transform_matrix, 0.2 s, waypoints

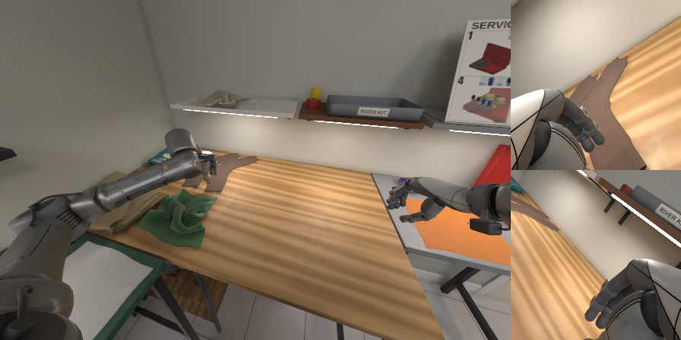R 544 -263 162, 23 12 -97, 87 42 26, 20, tips 16 32 134, 25 68 135, 6 69 136, -11 70 131. L 653 353 91, 7 0 -100, -99 -12 -7, 39, tips 14 -23 134, 25 -78 136, 7 -78 135, -11 -79 131. Base. Head 15 33. Camera 140 23 499, 81 22 -55, 26 -97 0
right matrix: -0.435 0.870 0.233 0.544 0.901 0.419 0.115 -0.263 0.003 0.260 -0.966 0.162; gripper: 0.020; thumb: 0.016 0.032 0.134; index: 0.025 0.068 0.135; middle: 0.006 0.069 0.136; ring: -0.011 0.070 0.131
left matrix: 0.123 -0.990 0.066 0.653 -0.992 -0.123 0.005 0.353 0.003 -0.066 -0.998 0.091; gripper: 0.039; thumb: 0.014 -0.023 0.134; index: 0.025 -0.078 0.136; middle: 0.007 -0.078 0.135; ring: -0.011 -0.079 0.131
base: 0.000 0.000 0.000
head: 0.261 0.575

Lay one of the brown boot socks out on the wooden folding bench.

right matrix: -0.435 0.867 0.242 0.544 0.900 0.419 0.118 -0.263 0.000 0.269 -0.963 0.162; thumb: 0.015 0.032 0.135; middle: 0.006 0.070 0.135
left matrix: 0.166 -0.986 0.005 0.678 -0.986 -0.166 0.003 0.362 -0.002 -0.006 -1.000 0.053; thumb: 0.014 -0.023 0.133; ring: -0.011 -0.080 0.131
base: 0.000 0.000 -0.001
